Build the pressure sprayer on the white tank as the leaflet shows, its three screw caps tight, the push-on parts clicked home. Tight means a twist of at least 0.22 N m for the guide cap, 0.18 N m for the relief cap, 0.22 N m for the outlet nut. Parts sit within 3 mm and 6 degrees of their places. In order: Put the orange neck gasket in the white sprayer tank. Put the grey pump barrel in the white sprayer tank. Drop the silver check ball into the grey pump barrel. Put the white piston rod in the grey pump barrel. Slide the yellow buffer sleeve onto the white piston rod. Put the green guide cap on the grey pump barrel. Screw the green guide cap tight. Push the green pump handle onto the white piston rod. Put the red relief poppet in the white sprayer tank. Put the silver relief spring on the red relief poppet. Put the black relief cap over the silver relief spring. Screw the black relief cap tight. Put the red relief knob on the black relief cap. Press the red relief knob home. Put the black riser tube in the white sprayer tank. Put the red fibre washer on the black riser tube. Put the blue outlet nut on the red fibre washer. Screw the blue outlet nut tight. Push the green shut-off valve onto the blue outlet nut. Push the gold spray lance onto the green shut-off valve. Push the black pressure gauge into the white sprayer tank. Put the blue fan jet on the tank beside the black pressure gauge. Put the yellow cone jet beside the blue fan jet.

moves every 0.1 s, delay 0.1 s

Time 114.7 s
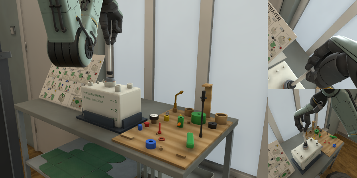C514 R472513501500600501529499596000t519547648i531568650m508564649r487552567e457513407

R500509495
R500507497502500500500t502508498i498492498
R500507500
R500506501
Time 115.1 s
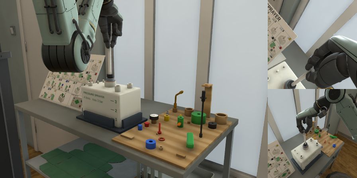C514 R472516500500600507529493595000t519547648i531568650m508564649r487552567e456516400

R500504500
hold
hold
Rt503507498i499493497m501500500
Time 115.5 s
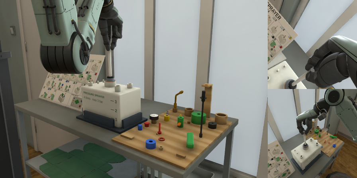C514 R472518500500600507529493595000t519547648i531568650m508564649r487552567e456516399

Rt502506498i499494497
hold
Rr500500501
hold
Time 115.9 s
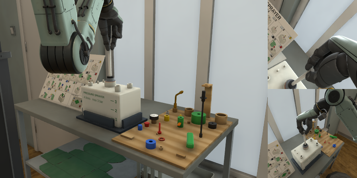C514 R472518500500600507529493595000t520547648i531568650m509564649r487552567e456516398

hold
R500509500
R500518501
R500524500t502506498m499500500
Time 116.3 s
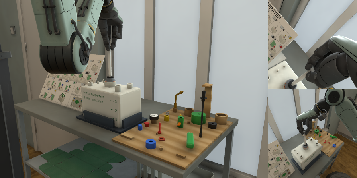C514 R472520500500600507529493595000t520547648i531568650m509564649r487552568e456516398

R500525500r500500499
R500526499
R500526500t502505499
R500527500
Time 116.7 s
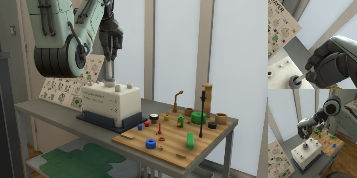C514 R472531500500600507529493595000t520547648i531568650m508564649r487552567e455517392

R500526500
R500523499
R500519499
R500514500
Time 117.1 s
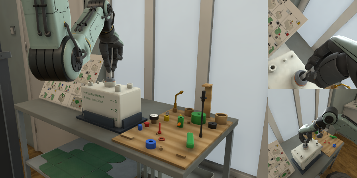C514 R472542500500600507529493596000t520547649i531568650m508564649r487552567e454518387

R500509500
R499504500
hold
R500500500
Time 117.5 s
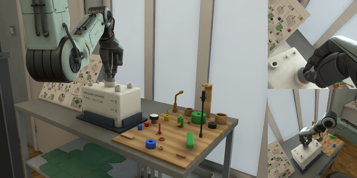C514 R472546500500600507529493595000t520547649i531568650m508564649r487552567e454518385

hold
Rt502504499i499496499r500500501
Rt501501500i500499500r500500501
Rt500499500i500501500r500500499
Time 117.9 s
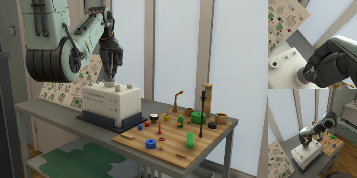C514 R472546500500600507529493595000t520547649i531568650m508564649r487552567e454518385

Rm500501500r500500499
Rt500499500m500502500
Rt500499500i500501500
Rt500497500i500503500m500504500
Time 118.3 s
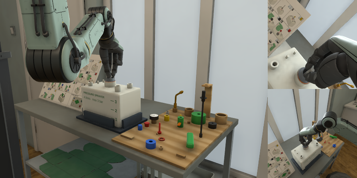C514 R472546500500600507529493595004t520545649i531570650m507565649r487552567e454518385

Rt500493500i499507500m500510501r500498504
Ri499507500r500497507
Rt500495500i500503500r500497508
Ri500499500m501501500r500499507
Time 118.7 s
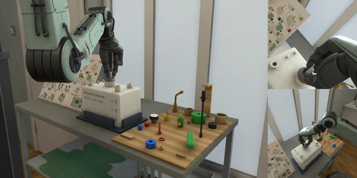C514 R472547500500600507529493595018t520539649i531576650m508575650r487549572e454518385

Rr500500506
R500498500r500500504
R500490500
R501481500
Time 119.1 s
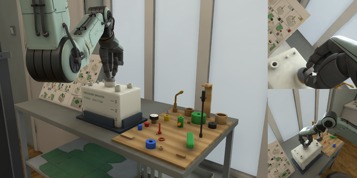C514 R472546500500600507529493595018t520538649i531575650m508575650r487549579e454518385

R504478498
R506480498
R505488499
hold
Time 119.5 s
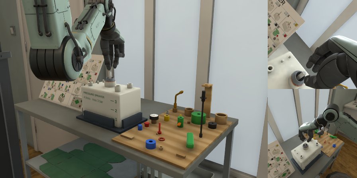C514 R474537500500600508529493595018t520538649i531575650m509575650r487549579e454518388

hold
hold
R510500497t500496500i500503500m500503500
R523500495499500500500t500493500i500507500m500507500
R537502493
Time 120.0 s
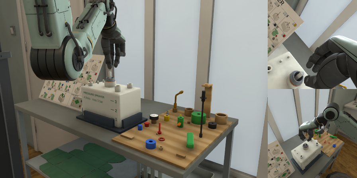C514 R476537499500600507529493595020t520537649i531575650m509575650r487549579e455518388

R547504492498500500500
R551510490
R551517490498500499500
R547526491
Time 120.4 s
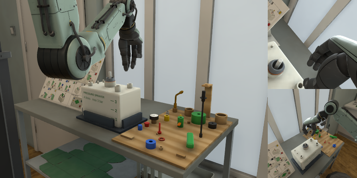C514 R495539495499600505529495596032t520531649i531582650m509582650r487549579e459518390

R543533492499500499500
R538540493499500500500
R533544494499500499500
R530546494499500499500
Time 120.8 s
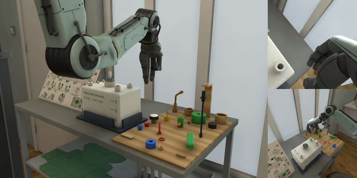C514 R514553492499600503528498596032t520531649i531582650m509582650r487549579e464517391

R529547494499500499500
R528546495
R526543495499501499500
R521534496
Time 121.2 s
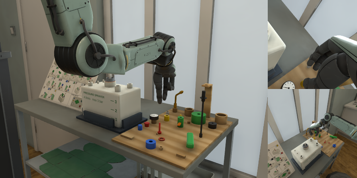C514 R527574489499600501528499596032t520531649i531582650m509582650r487549579e468516393

R514524497
R506513499
hold
R500499500
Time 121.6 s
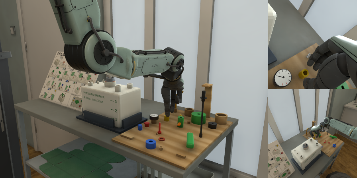C514 R534585488499600500529500596032t520531649i531582650m509582650r487549579e472515395

hold
R500501500
R497507502
R494512503
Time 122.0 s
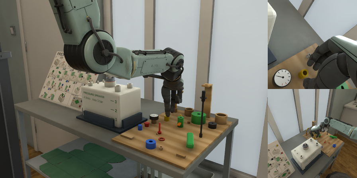C514 R534585488500600500529500596032t520531649i531582650m509582650r487549579e472515395

R495513502
R498512500
R500507500
hold
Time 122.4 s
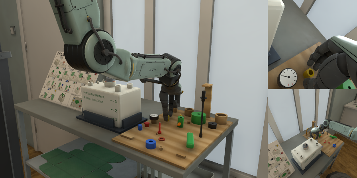C514 R532591488500600500529500596032t520531649i531582650m509582650r487549579e472515396

hold
hold
Rt500504500i500496500m500496500
Rt500506500i500495500m500495500
Ri500495500m500495500
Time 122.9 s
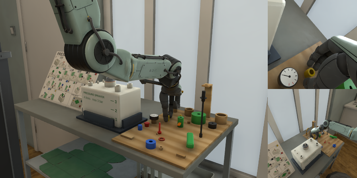C514 R533591488500600500529500596028t520533649i531580650m509580650r487549579e472514396

Rt500504500i500495500m500494500
Rt500504500i500495500m500494500
Rt500504500i500495500m500494500
Rt500504500i500494500m500494500
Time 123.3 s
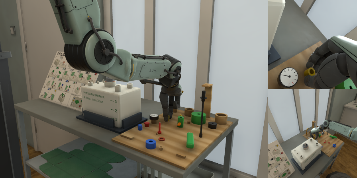C514 R533591488500600500529500596016t520538649i531573650m509573650r487549579e472514396

R500499500t500502499i500499499m500499499
R500492500t500506498i499498499m499498498r500500499
R499484500t501511497i499497499m499497498r500500496
R494473501500501500500i499496499m499496498
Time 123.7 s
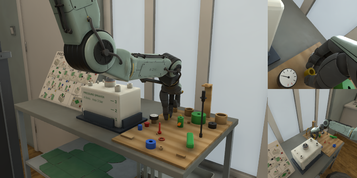C514 R533589488500600500529500596014t520539649i531572650m508571650r487549579e472515396

R490465502500502500500i499494498m500495498r500500496
R486458503500503500500m500494498r500500497
R483453503499504500500t501509497r500500497
R482451504499504500500t501510497r500501497
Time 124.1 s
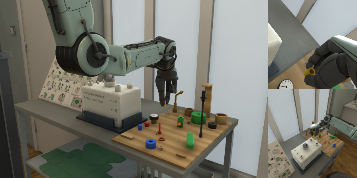C514 R528572489501600501532499595013t520540649i531572650m508571650r487549574e468516393

R482451504500504501500
R480452505500505501500m500496498r500501497
R477453506499507500500
R472457507499511500500r500501497
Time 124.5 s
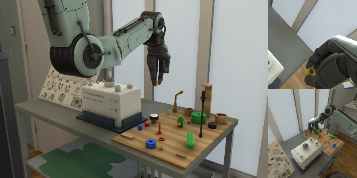C514 R519551491501600501540499592013t520540648i531572650m508570650r487550570e465517392

R466462508500515501500
R461475509500519501500
R457487510500522501500r500501499
R453495511499523500500
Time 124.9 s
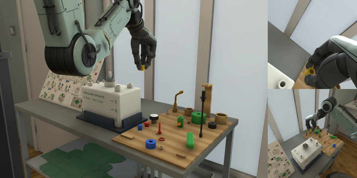C514 R503537495500600501561499579013t520540648i531572650m508571650r487551568e461516395

R451498511499522500500
R451500511500519500500
R453500511500516501500
R462500509500511501500
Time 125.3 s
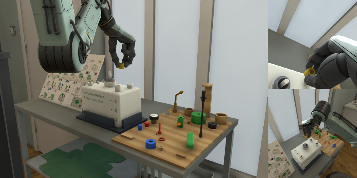C514 R482536499501600500583499556013t520540648i531572650m508571650r487551567e454516400

R473500506500507500500
R486500503
R496500501500501501500
hold
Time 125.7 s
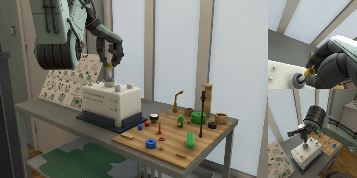C514 R472536502501600501588499548013t520540648i531572650m508571650r487551567e450514404

hold
R499505499
R498509498502499500500
R498510498
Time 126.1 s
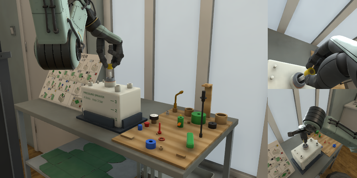C514 R472538501500600501588499547013t520540648i531572650m508571650r487551567e450514404

R499507499501500500500
R500506499
R500506500
R500504500
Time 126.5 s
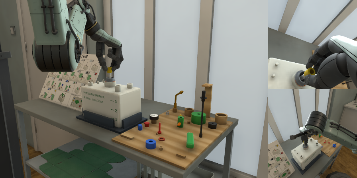C514 R471541501500600503588498548013t520540648i531572650m508571650r487551567e450515401

hold
hold
R500508500
R500515500
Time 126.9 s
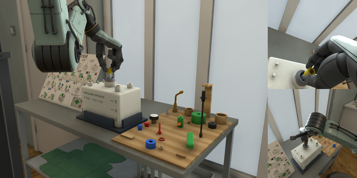C514 R471543501500600502588499548013t520540648i531572650m508571650r487551567e450515400

R500514500
R500509500
R500505500
hold
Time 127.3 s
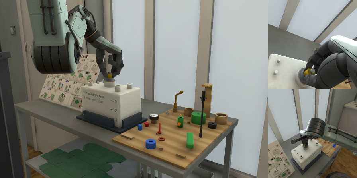C514 R471548501500600503588498548013t520540648i531572650m508570650r487551567e450516399

hold
hold
hold
hold
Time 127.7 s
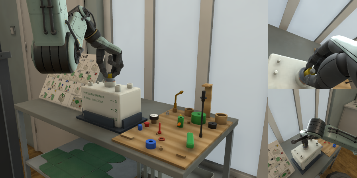C514 R471548501500600503588498548013t520540648i531572650m508570650r487551567e450516399

hold
Rt500507498i499496499m500497499
Rt500502500i500499500m500499500
Rt500499500i500501500m500501500
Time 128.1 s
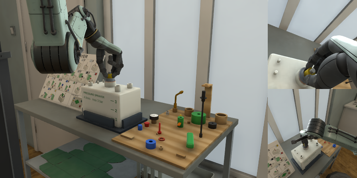C514 R471548501500600503588498548013t519539648i531572650m508571650r487551567e450516399

hold
Rt500500499i500501500m500501500
Rt500499500i500501500m500502500
Rt500496500i500504500m500505500
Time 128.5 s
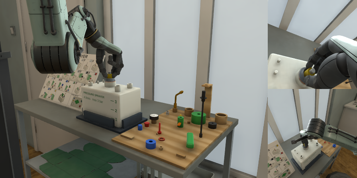C514 R471548501500600503588498548016t519537648i531573650m508571650r487551567e450516399

Rt500493500i500507500m500510500r500498504
Rt500495500r500499506
Rm500504500r500499506
Rr500499507
